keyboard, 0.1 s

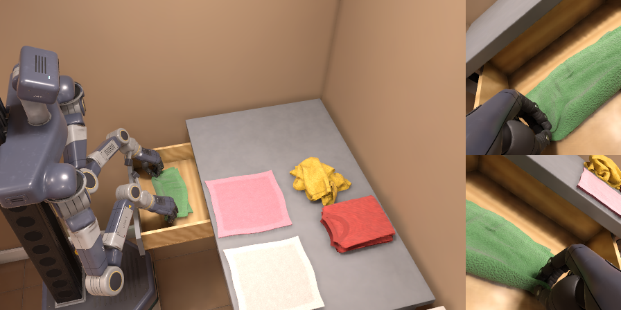R -253 1464 1064, -2 99 10, 97 0 23, 0, tips 18 45 122, 22 60 126, 4 58 125, -13 53 122, -28 55 109. L -327 1466 1266, -2 100 -6, -97 -4 -23, 0, tips 16 -46 121, 20 -60 126, 4 -58 124, -13 -54 122, -28 -56 109. Base. Camera 2180, 0 73 68, 100 0 0

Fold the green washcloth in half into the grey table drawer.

R> z12 thumb -1 -7 2 index 0 4 1 middle -1 2 1 ring 0 2 0 little 1 1 0 L> z11 thumb 0 6 2 index 0 -4 1 middle 0 -2 1 ring 0 -1 0 little 0 -1 0
